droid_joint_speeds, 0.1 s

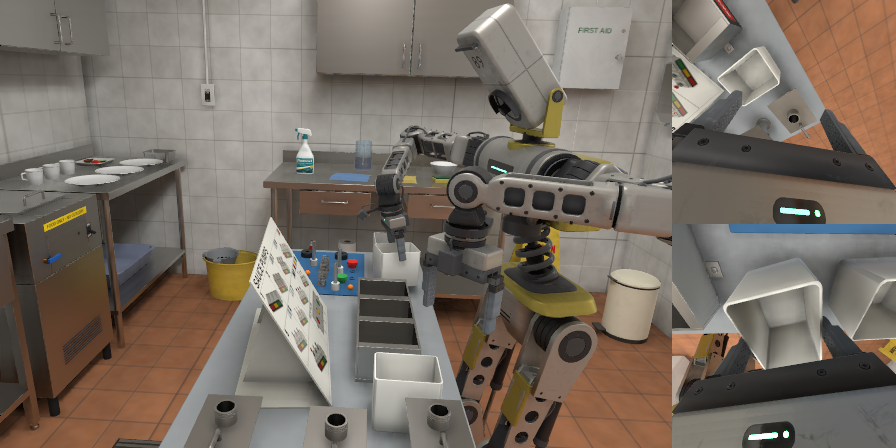R joints 99 73 -122 132 -94 77 57, 260 -276 122, -20 0 -98, 1 -100 0, 89. L joints 129 81 -125 119 -83 91 -113, 350 360 248, 0 0 -100, -50 86 0, 110. Torso joints 467. Base. Camera 671 1033 607, -16 -94 -29, -99 16 2

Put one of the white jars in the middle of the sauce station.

[0.40, -0.31, 0.53, 0.12, 0.75, 0.43, 0.45, 0.26, 0.00, 0.00, 0.00, 0.00, 0.00, 0.00, 0.00, 0.00, 0.000, 0.000, 0.000, 0.00]
